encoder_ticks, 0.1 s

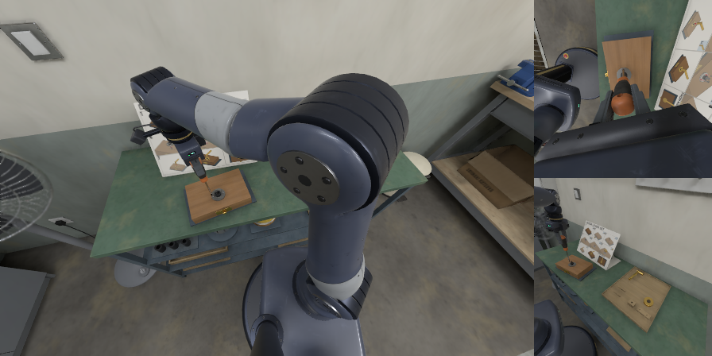R joints -55 25 71 0 84 107, 321 378 1037, 0 0 -100, 79 61 0, 31. Torso joints 428. Camera 12 159 1442, 57 3 -82, 6 -100 0
1420,2332,2856,2050,3003,3270,31,428

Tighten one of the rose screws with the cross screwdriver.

1420,2331,2857,2050,3005,2945,22,428
